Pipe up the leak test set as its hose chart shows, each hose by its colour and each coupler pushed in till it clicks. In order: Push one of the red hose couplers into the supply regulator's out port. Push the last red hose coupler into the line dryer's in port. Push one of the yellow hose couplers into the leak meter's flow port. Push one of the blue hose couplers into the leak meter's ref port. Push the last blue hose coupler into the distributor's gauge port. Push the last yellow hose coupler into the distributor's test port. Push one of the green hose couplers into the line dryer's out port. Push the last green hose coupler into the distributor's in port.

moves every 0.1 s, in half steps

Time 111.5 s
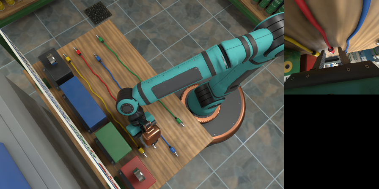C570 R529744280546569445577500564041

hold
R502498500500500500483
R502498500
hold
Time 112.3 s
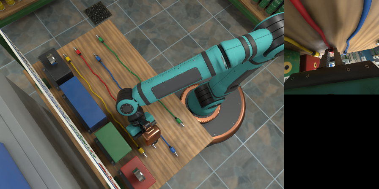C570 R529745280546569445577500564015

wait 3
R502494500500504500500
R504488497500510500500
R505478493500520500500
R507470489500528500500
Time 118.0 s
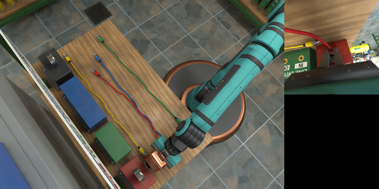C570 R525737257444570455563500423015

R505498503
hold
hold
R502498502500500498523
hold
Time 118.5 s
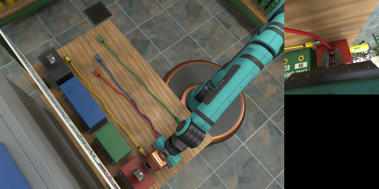C570 R525737257444569454563500423019

hold
R500496500
hold
hold
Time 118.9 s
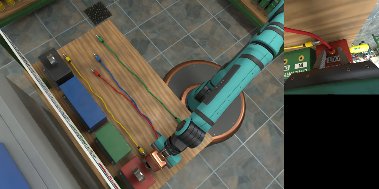C570 R525737257445570454563499423038

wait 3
R507492505
R510486513
R510478531500504500500
R505474550500512500500
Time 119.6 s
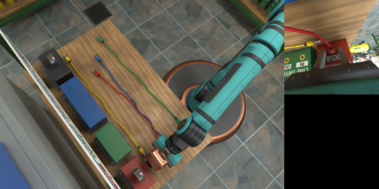C570 R526735258445570454563499422038

R488474574500522500500
R469476595500530500500
R447484612502540500500
R430492623502546500500
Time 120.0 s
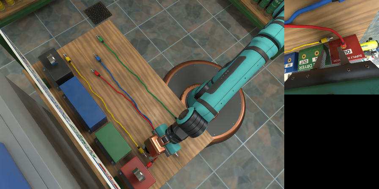C570 R522732271439570462552499415038

R419498630502550500500
R415500633502552500500
R414500635502552500500
R414498635502554500500
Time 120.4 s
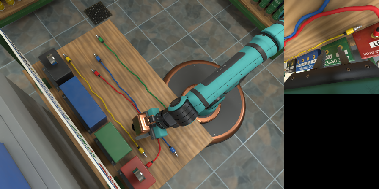C570 R509732291432571480528499404038

R414498635502554500500
R414498635502554502500
R414500637502552502500
R414500637502552500500
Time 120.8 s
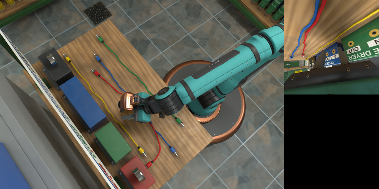C570 R496732312430571500500499400038

R416500635502552500500
R416500635502554500500
R417500633502552500500
R417502631502552500500
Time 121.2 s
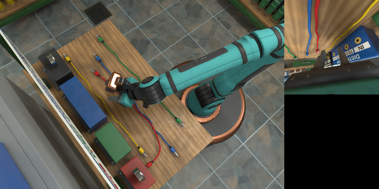C570 R482732332433572519472499404038

R424506624502548500500
R431514613502546500500
R442520595502538500500
R454524575502532502500
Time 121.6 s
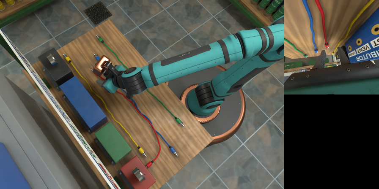C570 R472734348439572533452500412038

R469522553502522502500
R481518535502516502500
R491510519
hold
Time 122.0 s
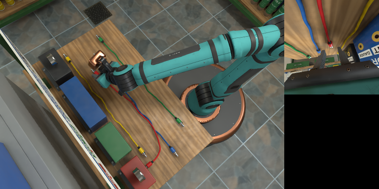C570 R466738357444572541441500419038

R499500504500502500500
hold
hold
hold
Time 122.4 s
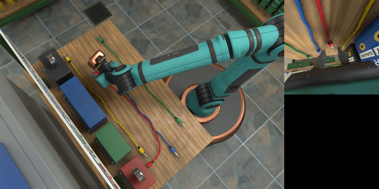C570 R466738358444572542440500420038

R502502500
R500510502
R498522502
R495530505
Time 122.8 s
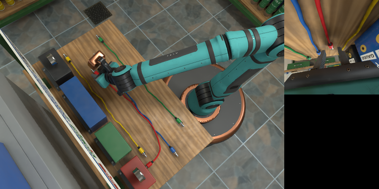C570 R466740358444572542440500420038

R497530505
R497524505
R501516504
R500508502
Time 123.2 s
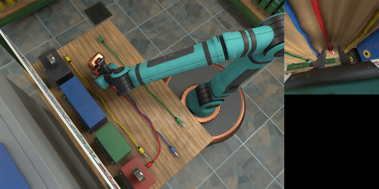C570 R465744358444572542440500420038

hold
R502498500500500500486
hold
hold
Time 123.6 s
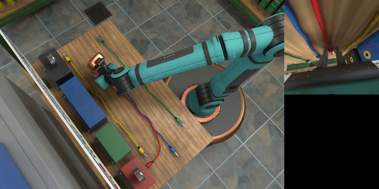C570 R465745358444572542440500420024

hold
R502498500500500500476
hold
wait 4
R506492497500498500500
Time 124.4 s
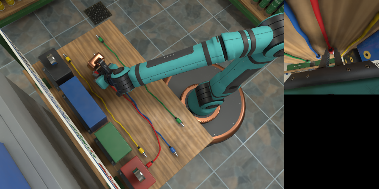C570 R465745358444572542440500420015

R509484491500496500500
R518470481500490500500
R524458470500484500500
R533446459500474500500
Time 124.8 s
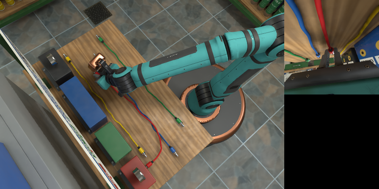C570 R466742356443572539444501417015

R539440448498466500500
R544440441498458500500
R548442437498454500500
R553448430500450500500
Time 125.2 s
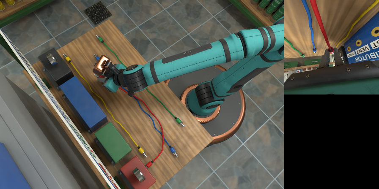C570 R473733347436572527462500408015

R560456425500450500500
R569466416498448500500
R576474409498448500500
R581480402498448500500
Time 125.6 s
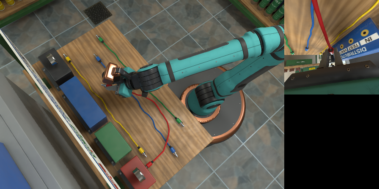C570 R482727335431572509488501401015

R583484400498448500500
R585488397498448500500
R585494397498448500500
R579504396498448500500
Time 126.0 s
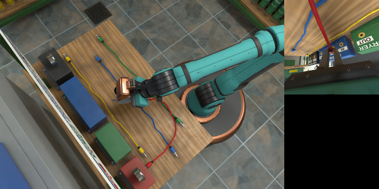C570 R495725319431572490516501401015

R574516395498448498500
R568532394498448498500
R562540393498450498500
R550546396498452500500
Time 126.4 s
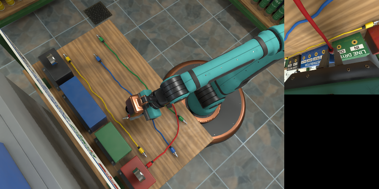C570 R506729302437572471542501409015

R539544402498456500500
R526536414498464500500
R516526429498472498500
R507516449500482498500
